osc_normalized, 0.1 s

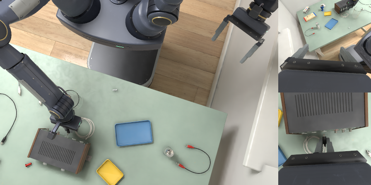R 570 -59 46, 37 -2 -93, -7 -100 0, 12. L 160 449 315, 69 -26 -68, -51 -83 -20, 110. Base. Camera 494 221 1082, -14 -3 -99, -25 97 1

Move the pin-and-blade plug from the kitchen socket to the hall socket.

[0.000, 0.000, 0.000, 0.000, 0.000, 0.000, 0.99, 0.000, 0.000, 0.000, 0.000, 0.000, 0.000, -1.00, 0.000, 0.000, 0.000]
